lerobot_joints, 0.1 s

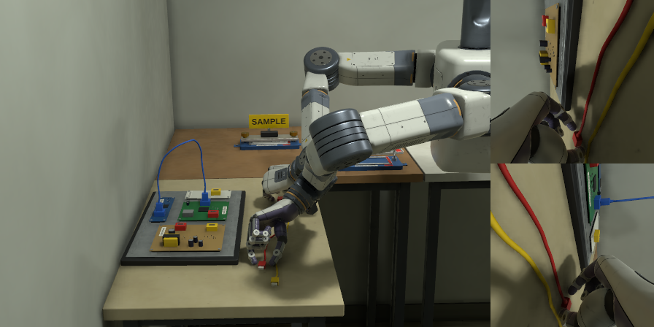R joints 91 6 -125 99 50 -101 85, 518 -110 13, 1 -72 -69, 100 1 0, 11, tips 14 28 125, 15 66 126, 6 43 74, -10 40 66, -21 39 60. L joints 89 38 -124 115 28 -96 74, 513 277 13, 3 72 -70, -100 5 0, 14, tips 15 -27 124, 15 -67 125, 6 -44 74, -10 -40 66, -21 -39 60. Torso joints 694. Base. Camera 332 1670 678, 15 -94 -30, -99 -15 -3
{"right_j1.pos": 91.1, "right_j2.pos": 6.2, "right_j3.pos": -124.6, "right_j4.pos": 98.9, "right_j5.pos": 49.8, "right_j6.pos": -101.1, "right_j7.pos": 84.9, "right_grip.pos": 12, "right_thumb_x.pos": 14.5, "right_thumb_y.pos": 28.2, "right_thumb_z.pos": 124.6, "right_index_x.pos": 15.0, "right_index_y.pos": 65.9, "right_index_z.pos": 125.8, "right_middle_x.pos": 6.1, "right_middle_y.pos": 43.1, "right_middle_z.pos": 73.9, "right_ring_x.pos": -9.8, "right_ring_y.pos": 39.8, "right_ring_z.pos": 66.0, "right_little_x.pos": -21.5, "right_little_y.pos": 39.3, "right_little_z.pos": 59.7, "left_j1.pos": 88.8, "left_j2.pos": 37.8, "left_j3.pos": -124.0, "left_j4.pos": 115.2, "left_j5.pos": 28.5, "left_j6.pos": -96.4, "left_j7.pos": 74.0, "left_grip.pos": 14, "left_thumb_x.pos": 14.6, "left_thumb_y.pos": -26.7, "left_thumb_z.pos": 124.4, "left_index_x.pos": 15.3, "left_index_y.pos": -67.0, "left_index_z.pos": 125.4, "left_middle_x.pos": 5.9, "left_middle_y.pos": -43.8, "left_middle_z.pos": 74.4, "left_ring_x.pos": -9.6, "left_ring_y.pos": -40.1, "left_ring_z.pos": 65.9, "left_little_x.pos": -21.0, "left_little_y.pos": -38.7, "left_little_z.pos": 59.9, "t1.pos": 694.3, "forward.pos": 0.0, "left.pos": 0.0, "turn_left.pos": 0.0}

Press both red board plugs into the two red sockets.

{"right_j1.pos": 91.0, "right_j2.pos": 6.2, "right_j3.pos": -124.7, "right_j4.pos": 98.9, "right_j5.pos": 49.7, "right_j6.pos": -101.0, "right_j7.pos": 84.9, "right_grip.pos": 7, "right_thumb_x.pos": 15.5, "right_thumb_y.pos": 34.2, "right_thumb_z.pos": 124.6, "right_index_x.pos": 16.0, "right_index_y.pos": 59.9, "right_index_z.pos": 125.8, "right_middle_x.pos": 6.0, "right_middle_y.pos": 43.2, "right_middle_z.pos": 74.3, "right_ring_x.pos": -9.9, "right_ring_y.pos": 39.9, "right_ring_z.pos": 65.8, "right_little_x.pos": -21.1, "right_little_y.pos": 39.4, "right_little_z.pos": 59.7, "left_j1.pos": 88.8, "left_j2.pos": 37.8, "left_j3.pos": -124.0, "left_j4.pos": 115.1, "left_j5.pos": 28.5, "left_j6.pos": -96.3, "left_j7.pos": 73.9, "left_grip.pos": 10, "left_thumb_x.pos": 14.6, "left_thumb_y.pos": -31.7, "left_thumb_z.pos": 124.4, "left_index_x.pos": 15.3, "left_index_y.pos": -62.0, "left_index_z.pos": 125.4, "left_middle_x.pos": 5.8, "left_middle_y.pos": -43.9, "left_middle_z.pos": 74.7, "left_ring_x.pos": -9.7, "left_ring_y.pos": -40.0, "left_ring_z.pos": 66.2, "left_little_x.pos": -21.2, "left_little_y.pos": -39.1, "left_little_z.pos": 59.5, "t1.pos": 694.2, "forward.pos": 0.0, "left.pos": 0.0, "turn_left.pos": 0.0}
